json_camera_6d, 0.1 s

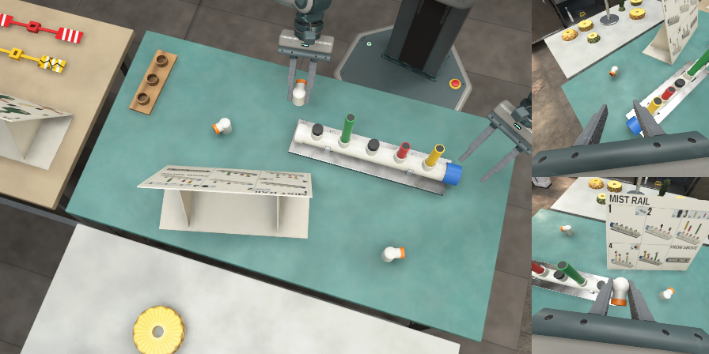R 85 -208 1390, -9 80 59, -98 -18 10, 33. L 517 -25 1327, -44 64 63, -65 -71 27, 59. Base. Camera 1476, -4 -33 -94
{"right": {"position": [0.085, -0.208, 1.390], "rotation": [-0.192, 0.572, -0.797, -0.978, -0.182, 0.105], "gripper": 0.033}, "left": {"position": [0.517, -0.025, 1.327], "rotation": [-0.624, 0.284, -0.728, -0.645, -0.713, 0.274], "gripper": 0.059}, "base": [0.000, 0.000, 0.000]}

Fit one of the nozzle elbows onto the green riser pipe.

{"right": {"position": [0.137, -0.191, 1.357], "rotation": [-0.232, 0.554, -0.799, -0.966, -0.230, 0.121], "gripper": 0.000}, "left": {"position": [0.517, -0.025, 1.327], "rotation": [-0.624, 0.284, -0.728, -0.645, -0.714, 0.274], "gripper": 0.059}, "base": [0.000, 0.000, 0.000]}
